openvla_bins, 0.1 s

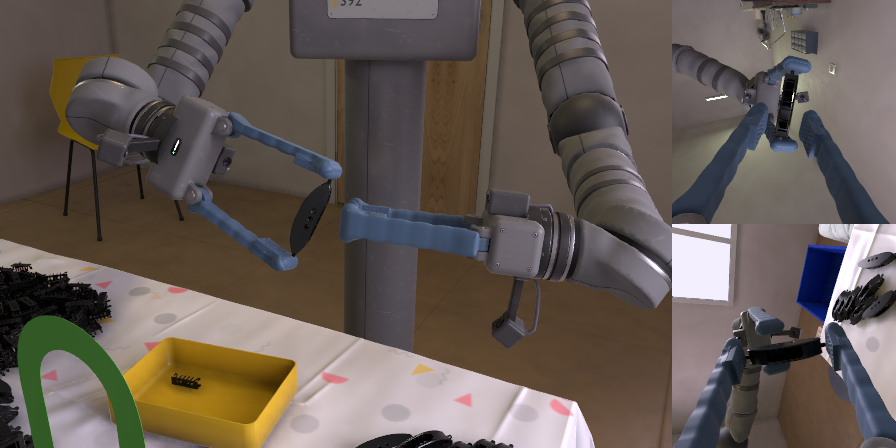R -34 -10 612, 82 47 -31, -44 88 19, 83. L 22 -3 611, -98 -13 11, -13 14 -98, 34. Camera 436, 0 -94 -35

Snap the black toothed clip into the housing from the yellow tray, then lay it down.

128 128 128 128 128 128 158 122 127 129 128 128 128 69
